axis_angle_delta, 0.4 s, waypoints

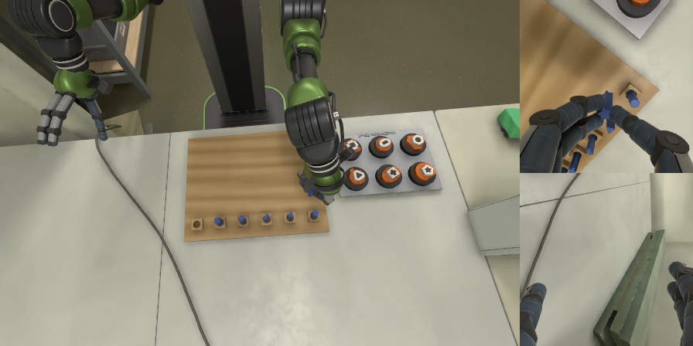R 460 -317 255, 82 -21 -53, 51 -13 85, 126, tips 0 -75 146, 12 74 147, -12 74 147. L 592 209 129, -4 -3 -100, 86 51 -5, 3, tips 0 11 145, 12 -9 146, -12 -10 147. Base. Camera 771 99 742, -36 -3 -93, 7 100 -6

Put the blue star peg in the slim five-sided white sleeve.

right position: 0.0 0.0 0.0; index: 0.0 0.0 0.0; middle: 0.0 0.0 0.0
left position: -2.4 16.1 0.0; rotation: 0.02 0.02 1.00 16.7; gripper: 0.0; thumb: 0.0 -0.7 -0.3; index: 0.0 0.6 -0.2; middle: 0.0 0.6 -0.2
base: 0.0 0.0 0.0
